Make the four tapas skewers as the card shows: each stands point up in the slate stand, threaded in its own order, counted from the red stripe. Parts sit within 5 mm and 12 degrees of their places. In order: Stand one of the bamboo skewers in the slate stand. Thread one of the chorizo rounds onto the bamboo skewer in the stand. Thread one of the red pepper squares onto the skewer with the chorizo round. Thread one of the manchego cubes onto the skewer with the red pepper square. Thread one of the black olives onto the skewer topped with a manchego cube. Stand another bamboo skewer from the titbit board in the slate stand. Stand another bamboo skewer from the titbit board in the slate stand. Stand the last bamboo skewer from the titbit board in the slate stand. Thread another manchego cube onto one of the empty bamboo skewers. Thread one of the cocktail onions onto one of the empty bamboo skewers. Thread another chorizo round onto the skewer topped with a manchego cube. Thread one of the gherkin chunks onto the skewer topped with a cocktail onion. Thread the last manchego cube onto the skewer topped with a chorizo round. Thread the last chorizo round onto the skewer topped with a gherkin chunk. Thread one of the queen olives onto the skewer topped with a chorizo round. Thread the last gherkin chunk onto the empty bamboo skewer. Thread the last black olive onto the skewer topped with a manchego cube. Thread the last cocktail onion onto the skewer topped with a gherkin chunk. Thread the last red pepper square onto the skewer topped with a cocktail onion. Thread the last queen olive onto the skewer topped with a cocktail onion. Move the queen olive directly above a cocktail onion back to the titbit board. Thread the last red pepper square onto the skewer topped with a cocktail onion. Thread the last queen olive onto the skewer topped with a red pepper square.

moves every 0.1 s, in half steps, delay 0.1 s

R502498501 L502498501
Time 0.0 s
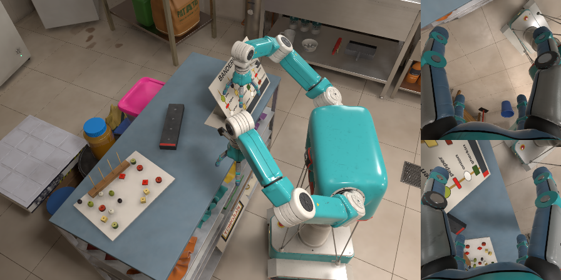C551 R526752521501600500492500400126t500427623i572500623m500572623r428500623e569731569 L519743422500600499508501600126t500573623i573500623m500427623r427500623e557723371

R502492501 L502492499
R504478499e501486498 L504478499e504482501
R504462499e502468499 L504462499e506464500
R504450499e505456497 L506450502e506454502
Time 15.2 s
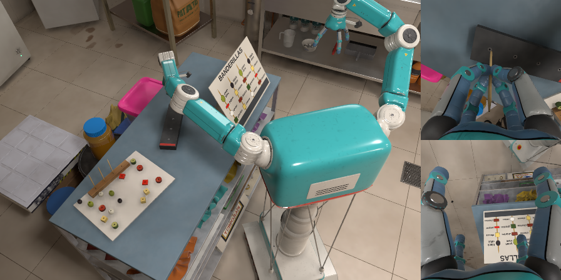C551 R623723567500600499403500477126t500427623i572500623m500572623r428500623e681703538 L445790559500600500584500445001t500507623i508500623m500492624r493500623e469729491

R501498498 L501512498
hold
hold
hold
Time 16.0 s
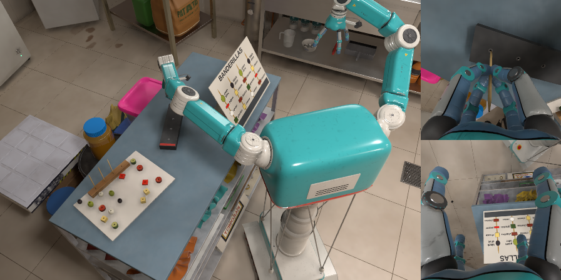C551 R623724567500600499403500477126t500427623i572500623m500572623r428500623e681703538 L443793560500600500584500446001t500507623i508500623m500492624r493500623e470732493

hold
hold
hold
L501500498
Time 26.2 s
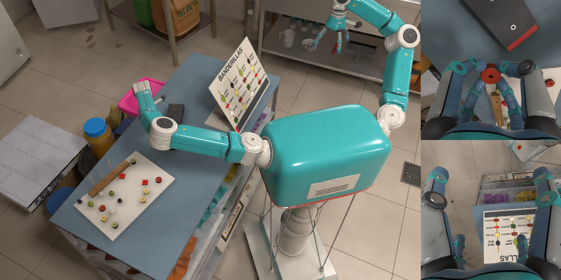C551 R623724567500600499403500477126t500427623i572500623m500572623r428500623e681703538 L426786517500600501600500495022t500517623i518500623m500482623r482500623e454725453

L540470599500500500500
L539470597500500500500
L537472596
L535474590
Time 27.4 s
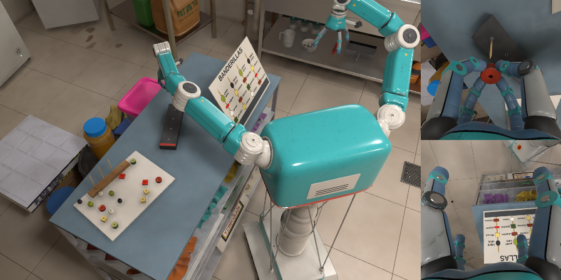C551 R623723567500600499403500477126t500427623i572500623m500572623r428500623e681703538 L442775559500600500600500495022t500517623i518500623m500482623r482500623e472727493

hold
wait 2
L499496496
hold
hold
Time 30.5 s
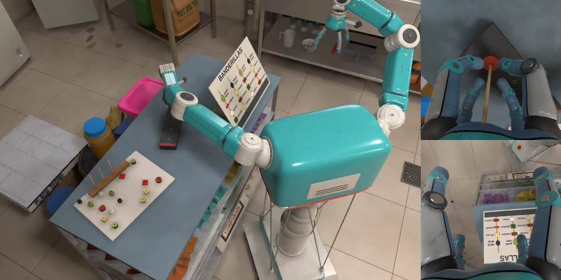C551 R623723567500600499403500477126t500427623i572500623m500572623r428500623e681703538 L443804560500600500600500495032t500522623i523500623m500477623r478500623e468739493

L501452498t500501500
L501424498
L501406496e507454496
L498404483e501446488
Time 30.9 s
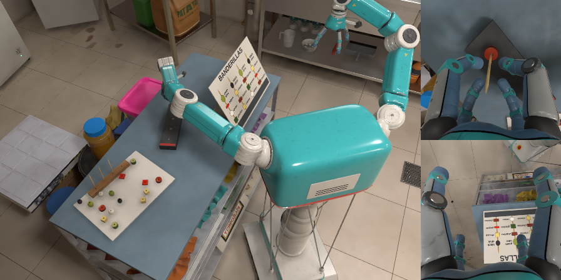C551 R623723567500600499403500477126t500427623i572500623m500572623r428500623e681703538 L443790560500600501600500495033t500523623i523500624m500477623r477500623e469732492

L493414465500502500500e488450468
L484456436498504499500e466468433
L478496410500504500500
L475518396500504500500
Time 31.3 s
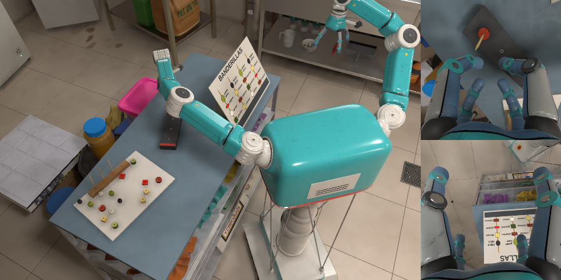C551 R623724567500600499403500477126t500427623i572500623m500572623r428500623e681703538 L440780548499600500600501493033t500523623i523500624m500477623r477500623e462724478

L478520395500504500500i501500500m500499500
L477520397498506499500
L477518399501506498500
L475518396500506500500
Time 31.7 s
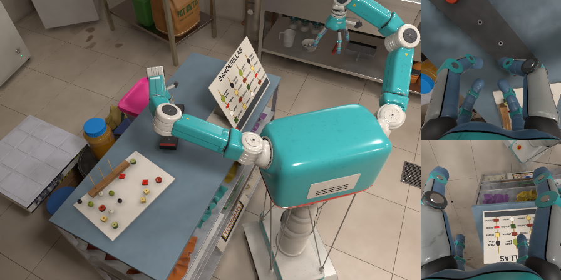C551 R623724567500600499403500477126t500427623i572500623m500572623r428500623e681703538 L435785526500600501599500489034t500523623i524500624m500476623r477500623e455724456

L476518395500504500500t500501500r499500500
L477518397498504499500
L477520399498504499500
L475520398500506500500
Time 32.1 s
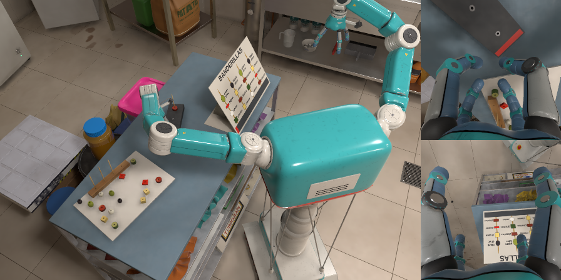C551 R623724567500600499403500477126t500427623i572500623m500572623r428500623e681703538 L430790503499600500599501485034t500524623i524500624m500476623r476500623e454725436

L475520396500506500500
L477518397500504500500
L477518399500504500500e519510426
L477518399500506500500
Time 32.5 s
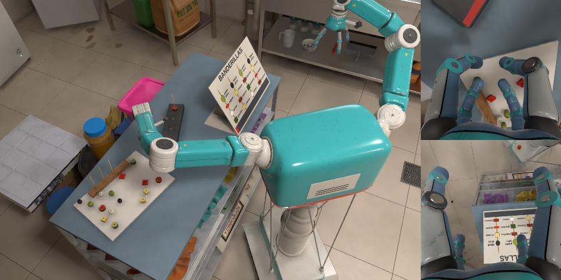C551 R623724567500600499403500477126t500427623i572500623m500572623r428500623e681703538 L424796478500600500598501481035t500524623i524500624m500476623r476500623e458725418

L477520399
L476524401500504500500
L479526408500504500500
L482530425500504500500
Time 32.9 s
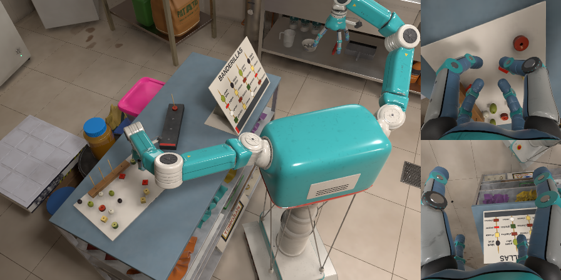C551 R623723567500600499403500477126t500427623i572500623m500572623r428500623e681703538 L420801458500600501598500478035t500524623i524500624m500476623r476500623e463726406

L487532445
L492528469498502499500
L496520484
L499510496
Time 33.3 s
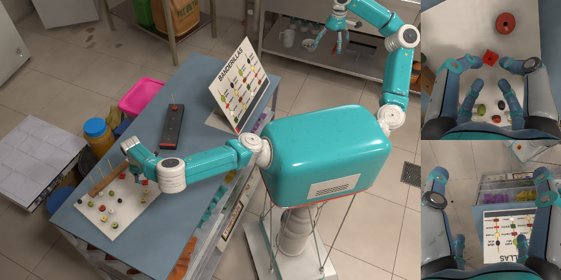C551 R623724567500600499403500477126t500427623i572500623m500572623r428500623e681703538 L418808452500600500597500476035t500524623i524500624m500476623r476500623e464727404

L501500498
hold
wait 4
L501498502
hold
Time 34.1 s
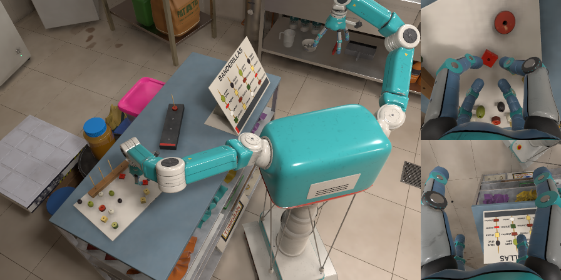C551 R623724567500600499403500477126t500427623i572500623m500572623r428500623e681703538 L418808452500600500597500477035t500524623i524500624m500476623r476500623e464727404

hold
hold
L500514500e495510503
L499530502e491508510
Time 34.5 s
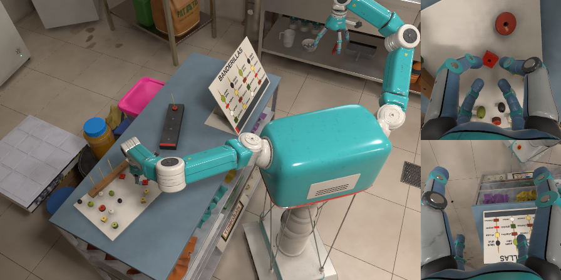C551 R623724567500600499403500477126t500427623i572500623m500572623r428500623e681703538 L418808452500600500597500476035t500524623i524500624m500476623r476500623e464727404

L497536503
L498536499t500496500i495500500m500505500r504500500
L501526498t500495500i494500500m500506500r505500500
L501514498t500495500i494500500r505500500
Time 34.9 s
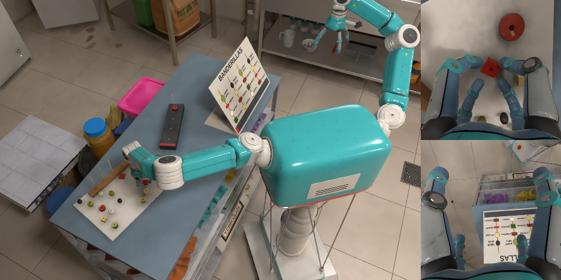C551 R623724567500600499403500477126t500427623i572500623m500572623r428500623e681703538 L418817453500600500597500476029t500521623i521500624m500479624r479500623e462728408

L500506500t500495500i494500500m500506500r505500500
Lt500495500i494500500m500505500r505500500
L501502498500500500500t500499500i499500500m500501500r503500500
Lt500496498i493500497m500507497r506500497
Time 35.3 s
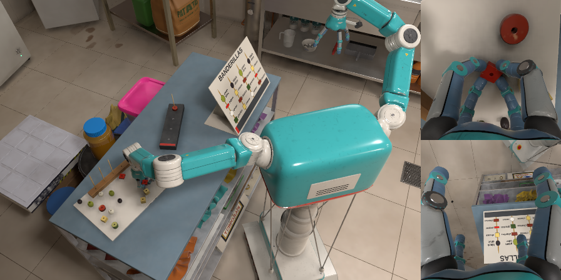C551 R624724567500600499403500477126t500427623i572500623m500572623r428500623e681703538 L418817453500600500597500476022t500518624i517500624m500483624r481500624e461728408

L501500496t500492495i487500493m500513493r512500493
L501480498t500488493i482500490m500517490r516500491
L502454501t500489494i483500491m500516491
L505428514t500490495r515500493
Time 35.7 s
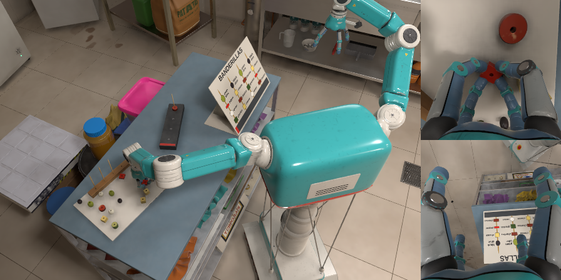C551 R623724567500600499403500477126t500427623i572500623m500572623r428500623e681703538 L418815453500600500597500476019t500517622i516500623m500484622r483500622e463727406

L509416529m500515492
L515430560500502500500e493500513
L519450586e480502536
L521462601500502500500
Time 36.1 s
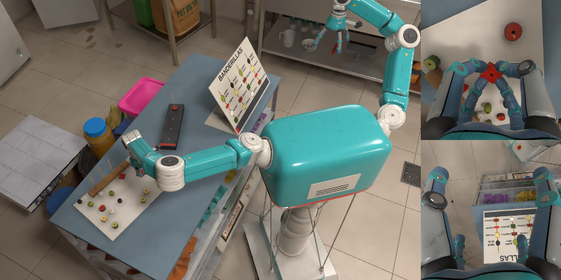C551 R623724567500600499403500477126t500427623i572500623m500572623r428500623e681703538 L421799465499600500597501476019t500517622i516500623m500484622r483500622e462727409

L525468602501502498500
L525468602501502498500
L523468601500502500500
L523470601500504500500
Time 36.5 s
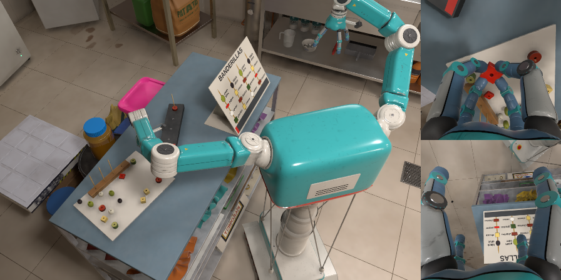C551 R623723567500600499403500477126t500427623i572500623m500572623r428500623e681703538 L425794485500600500597500475019t500517622i516500623m500484622r483500622e456725424

L523470601
L523468601
L524468599502502501500
L525468602e501492591
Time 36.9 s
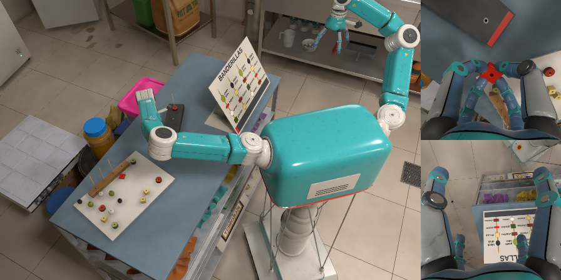C551 R623724567500600499403500477126t500427623i572500623m500572623r428500623e681703538 L431787510500600500596500473019t500517622i516500623m500484622r483500622e454724442

L525470602500502500500e510486596
L523468601499504502500e516490599
L524470599
L524470599500502500500
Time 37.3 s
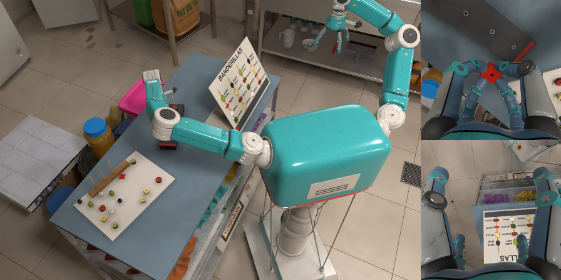C551 R623724567500600499403500477126t500427623i572500623m500572623r428500623e681703538 L435782530500600500596500471019t500517622i516500623m500484622r483500622e457723463

L524470599
L521470592502502501500
L520474582
L514478564502502501500
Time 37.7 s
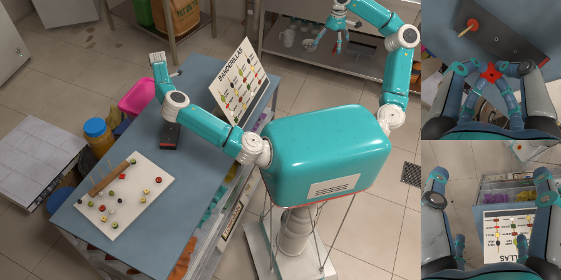C551 R623724567500600499403500477126t500427623i572500623m500572623r428500623e681703538 L440776551500600500595500470019t500517622i516500623m500484622r483500622e466725485

L510484548
L507488531
L506492516
L502494507
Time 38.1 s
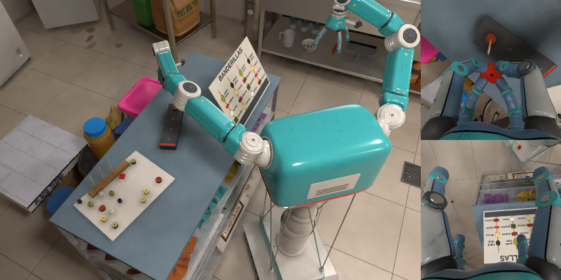C551 R623724567500600499403500477126t500427623i572500623m500572623r428500623e681703538 L442774560500600500595500469019t500517622i516500623m500484622r483500622e473727495

hold
hold
hold
hold
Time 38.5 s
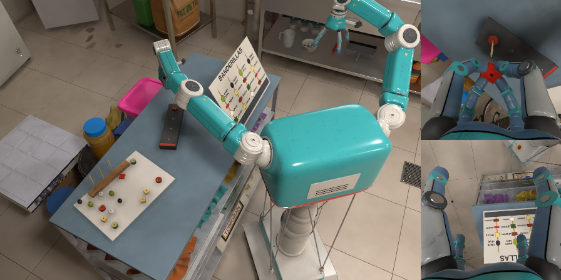C551 R623723567500600499403500477126t500427623i572500623m500572623r428500623e681703538 L442773561500600501595500469019t500517622i516500623m500484622r483500622e474727496

hold
L499496496
hold
hold
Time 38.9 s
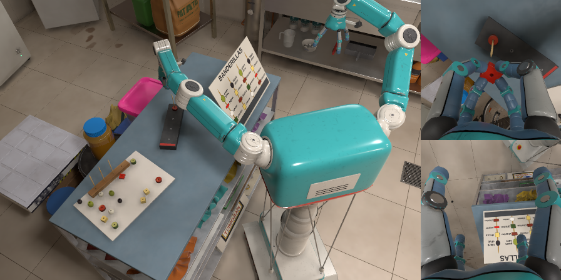C551 R623723567500600499403500477126t500427623i572500623m500572623r428500623e681703538 L442773561500600501595500469019t500517622i516500623m500484622r483500622e474727496

hold
L502512501
L502528501
L502540501
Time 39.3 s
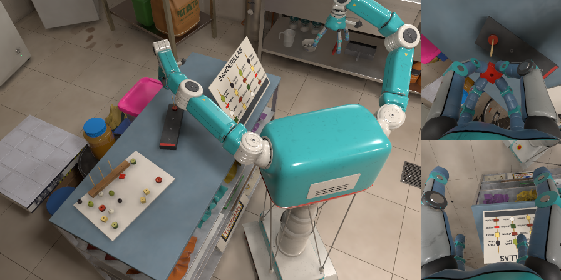C551 R623724567500600499403500477126t500427623i572500623m500572623r428500623e681703538 L442777561500600501595500469019t500517622i516500623m500484622r483500622e473728495

L502542501
L502534501500500500500
L501524498
L501522498
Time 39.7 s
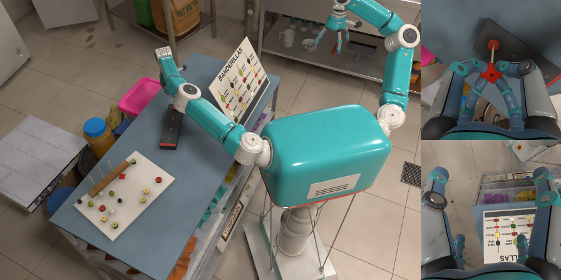C551 R623723567500600499403500477126t500427623i572500623m500572623r428500623e681703538 L442784561500600500595500469019t500517622i516500623m500484622r483500622e472731495

L501526496
L503534497
L503540497
L503542497500494500500
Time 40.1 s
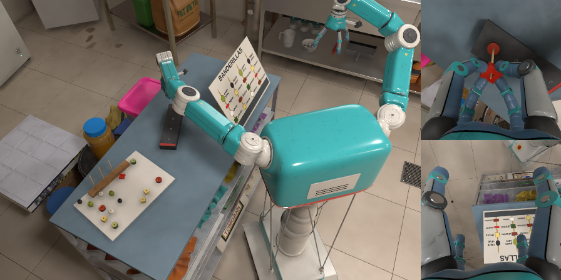C551 R623723567500600499403500477126t500427623i572500623m500572623r428500623e681703538 L443791561500600500595500469019t500517622i516500623m500484622r483500622e470734494

L501544496500488500500t500492497i488500494m500512495r511500495
L501546496500488500500t500497499i496500498m500504498r504500498
L503544497500488500500t500501500i501500500m500499500r499500500
L503528497t500502500i502500500m500498500r498500500
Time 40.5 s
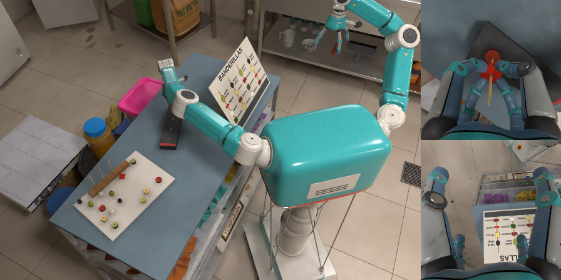C551 R623723567500600499403500477126t500427623i572500623m500572623r428500623e681703538 L443802561500600500597500476021t500517623i516500623m500483623r482500623e469739494

L501512498t500503500i503500500m500497500r497500500
L501502498
Li502500500m500498500
L501496498i503500500m500498500
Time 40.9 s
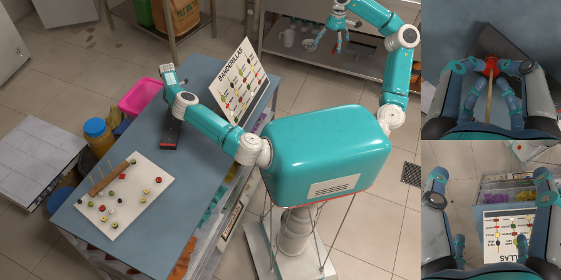C551 R623723567500600499403500477126t500427623i572500623m500572623r428500623e681703538 L443805561500600500598500478027t500521623i519500623m500481623r479500623e469740494

Lt500501500m500498500
Lr499500500
hold
L501486498m500499500
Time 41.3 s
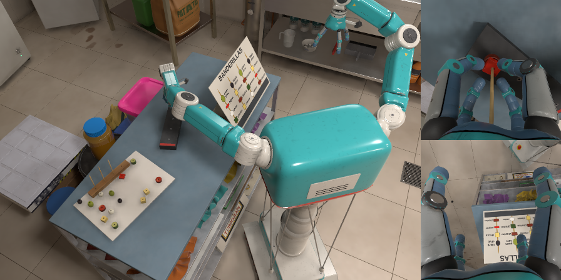C551 R623723567500600499403500477126t500427623i572500623m500572623r428500623e681703538 L443805561500600500598500478030t500521623i522500623m500479623r479500623e469740494

L501466498
L501438498e504468501
L501412498e508456500
L501402490500498500500
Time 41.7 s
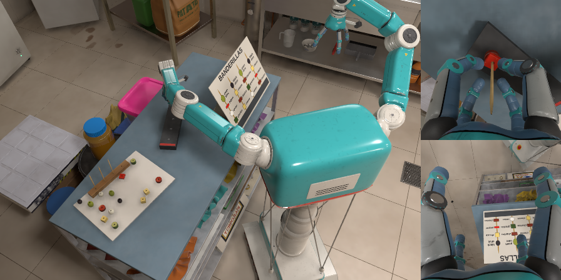C551 R623723567500600499403500477126t500427623i572500623m500572623r428500623e681703538 L443796561500600500598500478030t500522623i522500623m500478623r478500623e470734493

L498406477500494500500
L490432450500488500500
L484472419500482500500
L481504398500478500500
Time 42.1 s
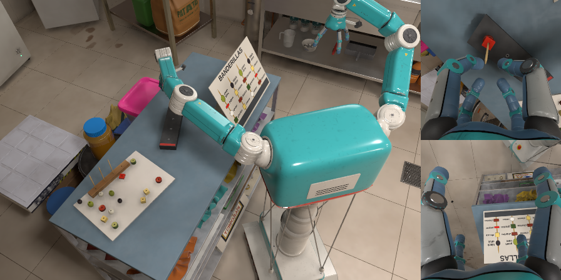C551 R624724567500600499403500477126t500427623i572500623m500572623r428500623e681703538 L442779553499600500599501485030t500522623i522500623m500478623r478500623e464725481

L482516394499476498500
L482516394499476498500
L484516397500478500500
L482514396500478500500
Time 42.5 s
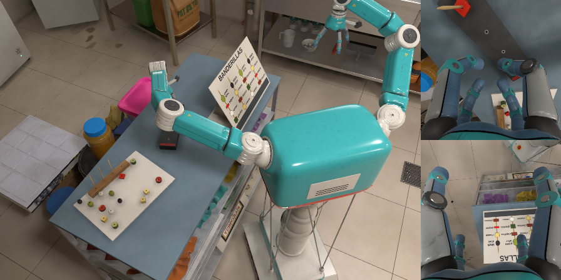C551 R623724567500600499403500477126t500427623i572500623m500572623r428500623e681703538 L438783531500600500600500502030t500522623i522500623m500478623r478500623e456723458

L482514394498478499500
L482514396501478498500
L482514396501478498500
L482514396498478499500
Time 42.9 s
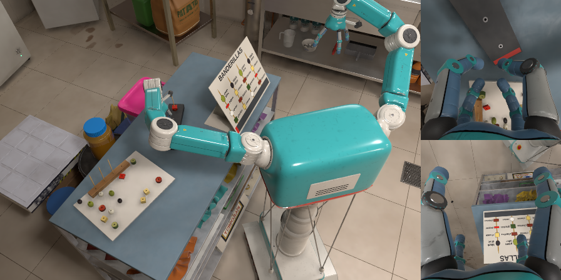C551 R623724567500600499403500477126t500427623i572500623m500572623r428500623e681703538 L434787509500600501598500519030t500522623i522500623m500478623r478500623e454724437

L482514396498478499500
L482514396500478500500
L482514396500478500500e522514415
L480516396500476500500
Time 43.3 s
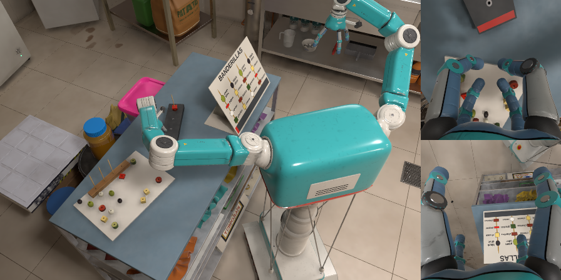C551 R623724567500600499403500477126t500427623i572500623m500572623r428500623e681703538 L430791486500600500594500535030t500522623i522500623m500478623r478500623e458726418

L481516398500478500500
L482514396498478499500
L482514396500478500500e536512433
L481518398500478500500e537514437
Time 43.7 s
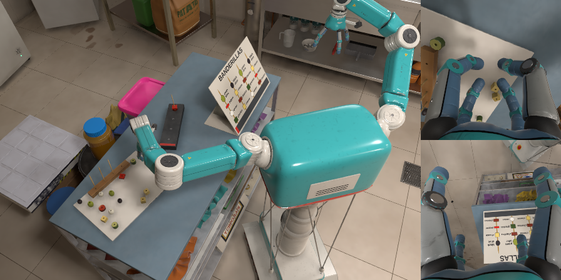C551 R623724567500600499403500477126t500427623i572500623m500572623r428500623e681703538 L426795464500600500587500550030t500522623i522500623m500478623r478500623e465728402

L482520402500478500500e534510449
L485524414500480500500e529506460
L488528433500484500500e521502474
L491530456500490500500e508496492
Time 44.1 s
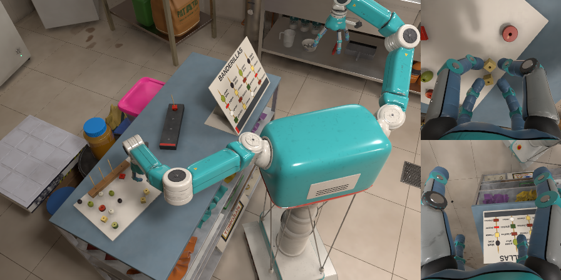C551 R623723567500600499403500477126t500427623i572500623m500572623r428500623e681703538 L423800444500600501578500563030t500522623i522500623m500478623r478500623e472730393

L495524478e501490502
L498514491500498500500e498488506
Le499496502
hold
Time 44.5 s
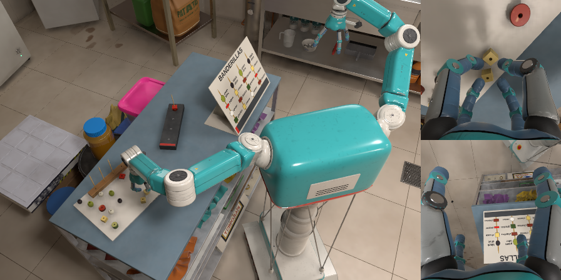C551 R623724567500600499403500477126t500427623i572500623m500572623r428500623e681703538 L422805440500600500576500566030t500522623i522500623m500478623r478500623e472728393

hold
L500498500
L499508502
L499524504e489488518
